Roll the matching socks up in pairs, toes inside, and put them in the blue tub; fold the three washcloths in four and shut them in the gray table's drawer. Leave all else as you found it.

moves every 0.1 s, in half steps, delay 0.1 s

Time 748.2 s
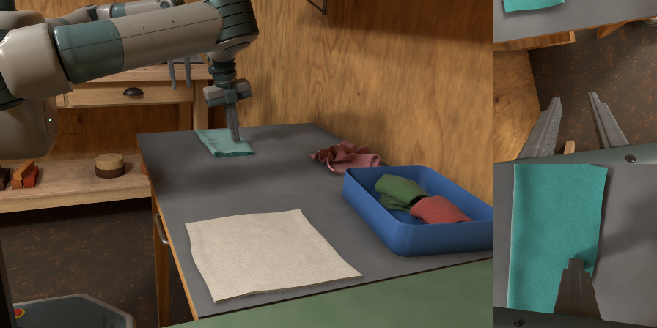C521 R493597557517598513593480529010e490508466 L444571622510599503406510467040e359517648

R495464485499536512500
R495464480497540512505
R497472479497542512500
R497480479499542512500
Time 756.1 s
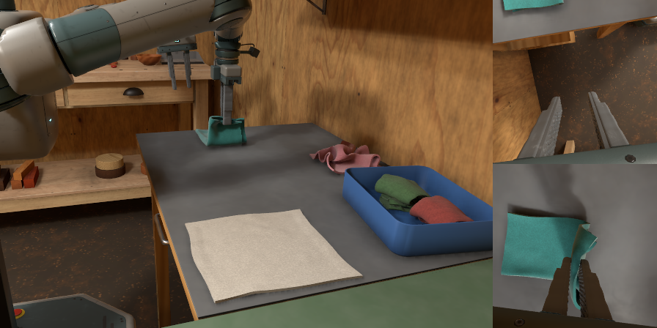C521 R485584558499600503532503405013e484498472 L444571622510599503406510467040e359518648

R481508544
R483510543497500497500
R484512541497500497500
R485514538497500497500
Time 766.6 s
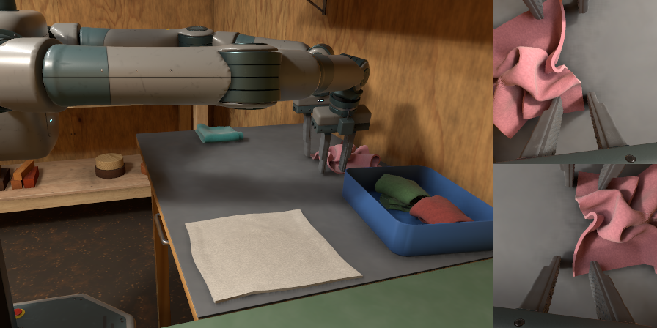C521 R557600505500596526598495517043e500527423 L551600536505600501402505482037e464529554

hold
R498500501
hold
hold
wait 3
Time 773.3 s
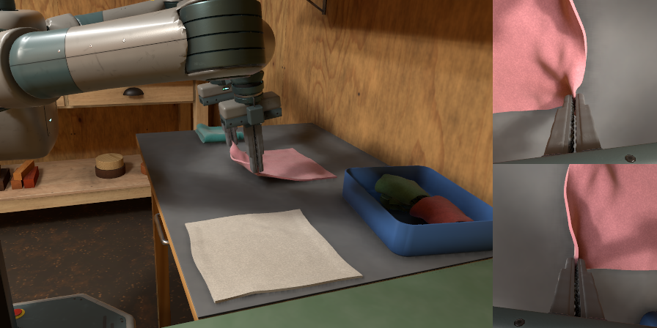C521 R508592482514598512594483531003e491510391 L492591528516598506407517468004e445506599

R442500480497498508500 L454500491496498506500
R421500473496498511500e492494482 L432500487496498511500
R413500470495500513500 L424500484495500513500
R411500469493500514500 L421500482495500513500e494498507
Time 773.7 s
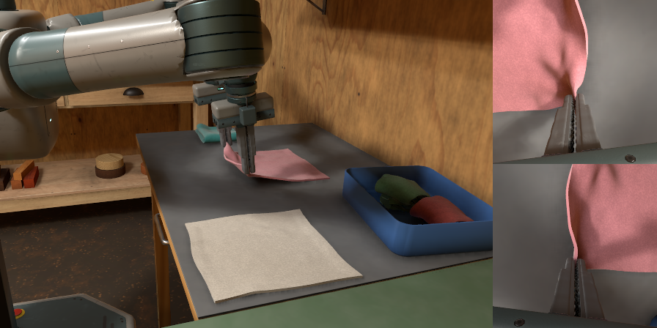C521 R500592479510599511594487532003e490509388 L485591527513599505406514467004e444506600

R411502469493498514500 L420502480494500516500e497500503
R411500471494498516500 L419502478494500516500e497498503
R411500471495498518500 L416502475495500518500
R411500471493498519500 L412500472493500519500
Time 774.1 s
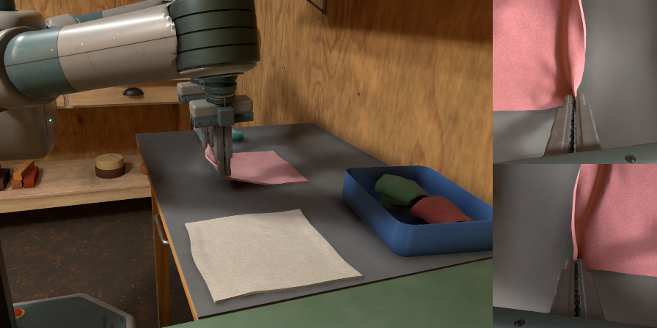C521 R486592474503600508595495532003e489509385 L472592524505600502406505468004e443505601

R416502471493498519500 L414500472495500518500
R437500478 L437500478495500513500
L464500488
hold
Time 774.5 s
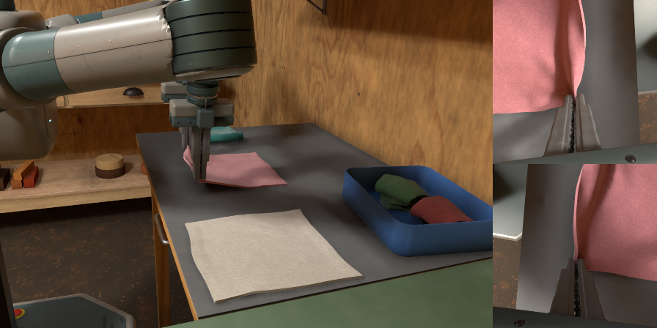C521 R473592470494600505594504533003e488509384 L460592519496600499405496468004e444506601

R496500500499500503500
hold
hold
hold
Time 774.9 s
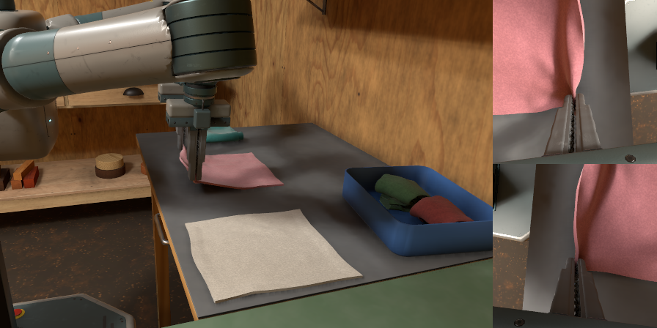C521 R473593470492600505594505533003e488510384 L459592519495600499406495468004e444506601

R511482504e498486501 L511482504
R526466508 L521466508
R540456510 L534458511
R546458514 L539460513
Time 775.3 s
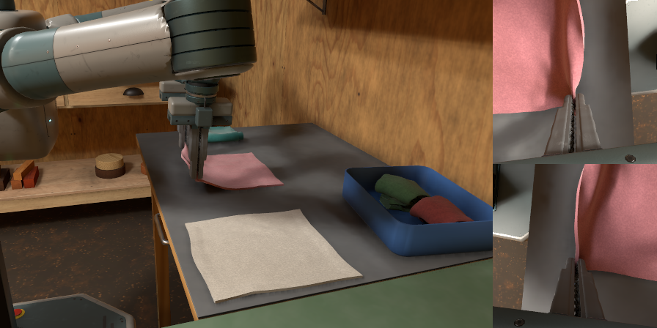C521 R475590470492600505594505533003e488507384 L461589520495600499406495468004e443504601

R551464516 L544468515499500503500
R558470520498500501500 L550474517
R560478521497500503500 L553482519500500504500
R564486523 L553490519500500504500
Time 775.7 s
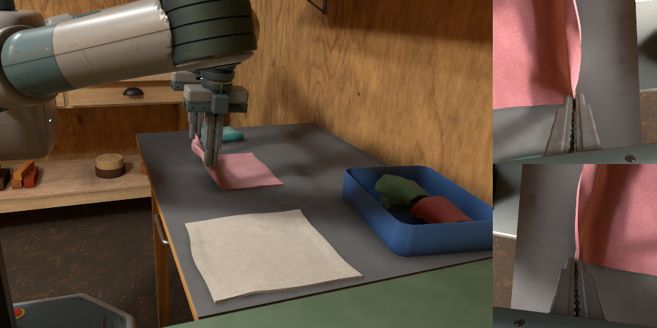C521 R484584473492600505594506533003e488506386 L469584522494600498406494468004e443504601

R564496523498500505500e513504534 L553498519498500505500e507510497
R563504522499500507500 L553506519496500506500
R560512521497500508500 L551512520497500508500
R558516520495498509500 L550518518497500508500
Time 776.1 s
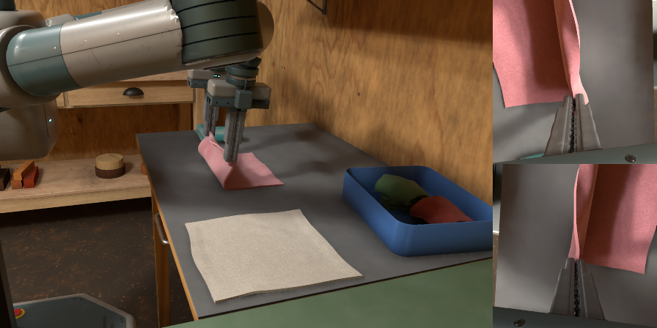C521 R495584476488599504594510533003e491507391 L478584525491600497406490468004e444506601

R556522520495498509500 L548522518496498511500
R553526519497498508500 L545526517496498511500
R550528517497500508500 L542528516496500511500
R545528517497500508500 L540528515497500508500
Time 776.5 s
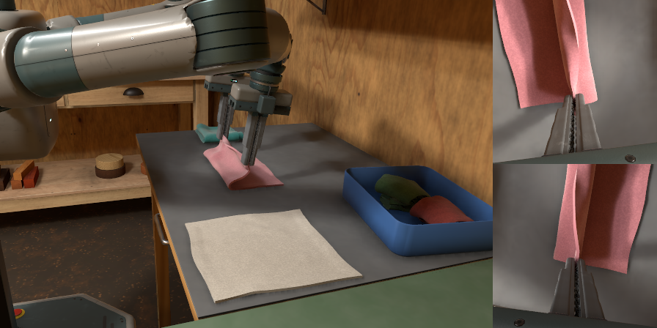C521 R504588480482598501593516534003e494511398 L487588528484599495407483467004e447512599

R542526516496500506500 L537526514498500505500
R540524515498500505500 L535522514498500505500
R537522514498500505500 L533520513498500505500
R535520513 L529518511498500505500
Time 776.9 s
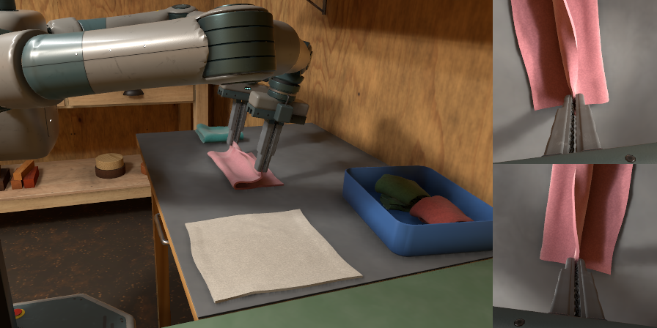C521 R512592482478598500592521533003e496515404 L493592530480598494408479468004e449516596

R532520512497500503500 L528516509e513516481
R528518509497500503500e508512536 L524512509499500503500e513512481
R519510507 L517508508499500503500
hold
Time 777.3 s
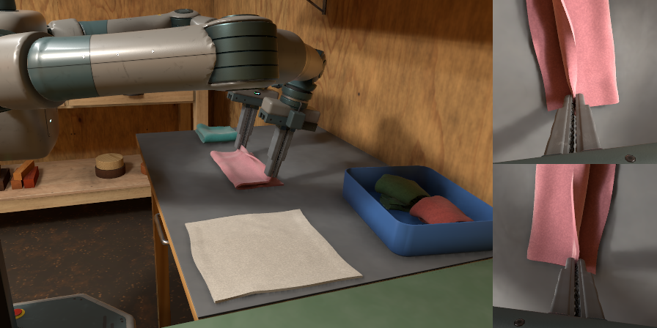C521 R517596484475597499591524533003e497517409 L498595532478597493408477468004e451518594

hold
hold
hold
hold
R501500502504500494510 L498500501504500494510
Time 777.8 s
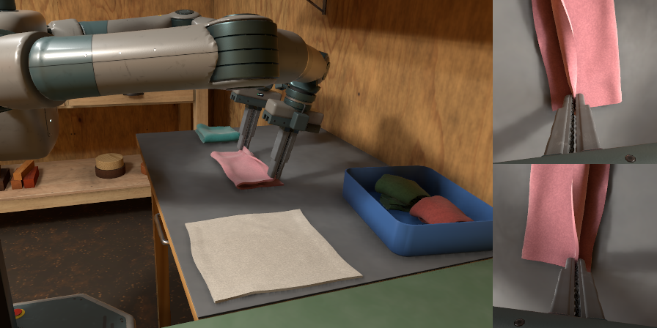C521 R518596484475597499591524533003e497516410 L499596532477597493408476468004e451518593

R503500501505500487516 L501502502505500487515
R503500503506500480500 L501502502506500480500
R503498503507502477510 L502500499507500477510
R504500505509502476500 L503498501507500477500
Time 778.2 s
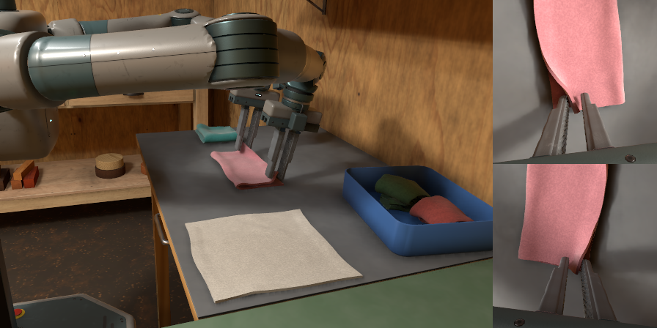C521 R519596484482598501593516533029e496515406 L499596532485599495407484468029e449517596

R505500506510502478506 L504498500507500477505
R507500506510502478500 L506500499507500477500
R508498507510502478500 L508500498509500476500
R511496510511502477500 L518498496509500476500e498480496
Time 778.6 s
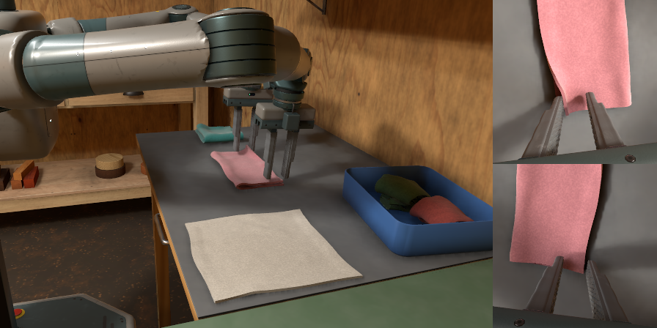C521 R520597485495600506594502533035e495514401 L500597532498600499405498467034e448514597

R515496513513502476500 L529496495508500474500
R519496513514502478500 L537496494507500477500
R520498515511502482500 L540498495508500479500
R520498515508502483500 L540498495507500481500
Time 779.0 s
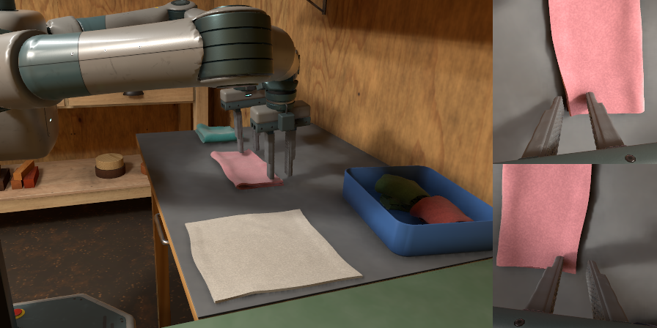C521 R523596487508599513594488531035e494514398 L505596531511599504406512467034e448511595

R518496516507502486500 L538496496504500485500
R511488510 L527488501
R504478505501500497500 L512476508501500497503
R497460499499500503500 L501458517499500503500
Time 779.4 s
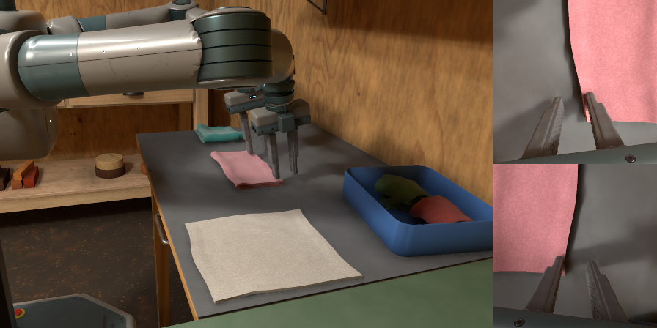C521 R526596489515598516593481530035e494514397 L511596531518598507407520468034e449511594

R491448495e495470504 L495446522
R491454495499498503500 L493454519
L492472512499500503500
hold
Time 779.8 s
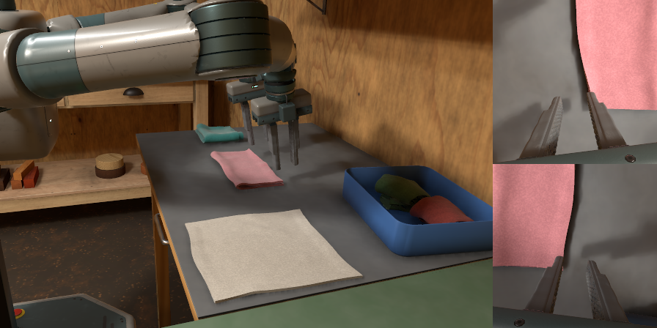C521 R525589489514598516594482530035e493509397 L511589534517598506407518468037e447507596

hold
hold
hold
hold
